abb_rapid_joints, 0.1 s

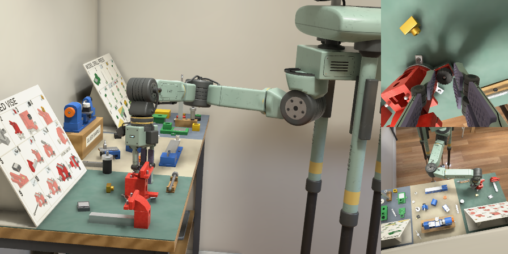R joints 44 88 -81 104 -86 93 103, 719 99 845, 0 14 -99, -68 -73 -10, 29. Torso joints 617. Base. Camera 836 1540 1355, -17 -96 -24, -99 16 4
MoveAbsJ [43.8,87.8,-80.6,103.5,-85.7,92.7,102.7], vmax, fine, tool0;
g_MoveTo 28.6;
Set_torso [617.4];
Set_base [0.0,0.0,0.0];

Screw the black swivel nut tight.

MoveAbsJ [43.8,87.5,-80.4,103.6,-86.1,93.0,76.7], vmax, fine, tool0;
Set_base [0.0,0.1,0.0];
